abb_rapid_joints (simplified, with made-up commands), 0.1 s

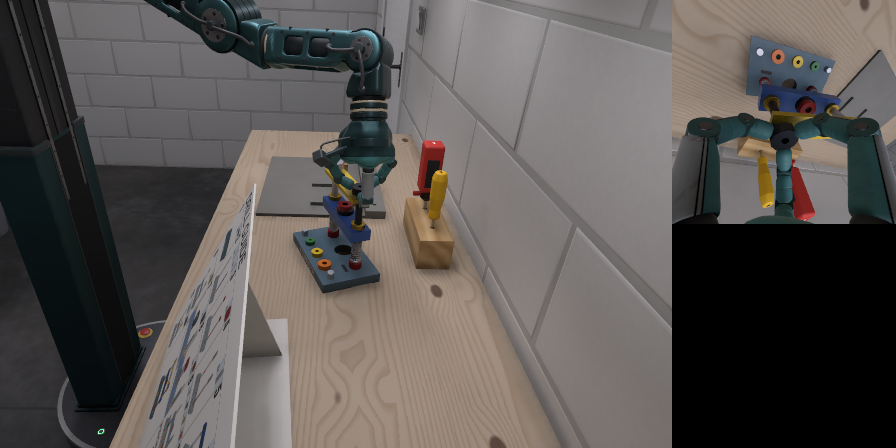R joints 28 60 32 -19 -81 -120, 591 -272 183, 0 30 -95, -4 95 30, 26, tips 0 -22 135, 19 11 135, -18 11 136. Torso joints 812. Base. Camera 500 -1008 547, 6 86 -51, 100 -4 4
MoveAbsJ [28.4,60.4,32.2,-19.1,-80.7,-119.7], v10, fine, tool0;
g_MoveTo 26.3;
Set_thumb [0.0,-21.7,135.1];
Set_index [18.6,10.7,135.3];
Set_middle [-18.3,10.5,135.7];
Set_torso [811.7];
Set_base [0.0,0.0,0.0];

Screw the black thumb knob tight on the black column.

MoveAbsJ [28.3,60.8,31.5,-22.3,-91.4,-92.0], v150, fine, tool0;
g_MoveTo 11.3;
Set_thumb [0.0,-19.2,134.1];
Set_index [13.1,7.2,131.9];
Set_middle [-12.1,7.5,131.7];
Set_base [-0.2,0.0,0.0];
